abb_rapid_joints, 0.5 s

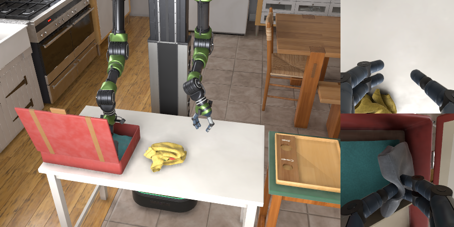R joints -8 14 67 1 -89 8, 594 -157 106, 52 0 -85, 85 0 52, 0, tips 0 -7 142, 12 11 146, -12 10 145. L joints 0 -18 100 -39 -67 -104, 362 287 98, 0 0 -100, 42 91 0, 40, tips 0 29 145, 12 -28 146, -12 -28 146. Torso joints 817. Base. Camera 1903 487 1232, -81 -20 -56, -23 97 -1
T_ROB_R: MoveAbsJ [-7.9,14.0,67.1,1.4,-89.2,8.0], vmax, fine, tool0;
T_ROB_R: g_MoveTo 0.5;
T_ROB_R: Set_thumb [0.0,-7.1,141.8];
T_ROB_R: Set_index [11.5,11.1,146.0];
T_ROB_R: Set_middle [-11.5,9.8,144.8];
T_ROB_L: MoveAbsJ [0.4,-18.3,99.6,-39.2,-67.0,-104.0], vmax, fine, tool0;
T_ROB_L: g_MoveTo 40.3;
T_ROB_L: Set_thumb [0.0,29.2,145.1];
T_ROB_L: Set_index [11.5,-28.4,146.2];
T_ROB_L: Set_middle [-11.5,-27.9,146.2];
Set_torso [816.9];
Set_base [0.0,0.0,0.0];

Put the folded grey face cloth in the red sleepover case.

T_ROB_R: MoveAbsJ [-8.7,7.9,70.7,1.4,-86.7,8.5], vmax, fine, tool0;
T_ROB_R: g_MoveTo 0.6;
T_ROB_R: Set_thumb [0.0,14.7,129.1];
T_ROB_R: Set_index [11.5,-11.1,134.4];
T_ROB_R: Set_middle [-11.5,-10.6,134.4];
T_ROB_L: g_MoveTo 40.2;
T_ROB_L: Set_index [11.5,-29.2,146.5];
T_ROB_L: Set_middle [-11.5,-27.7,146.2];
Set_base [-0.1,0.0,0.0];
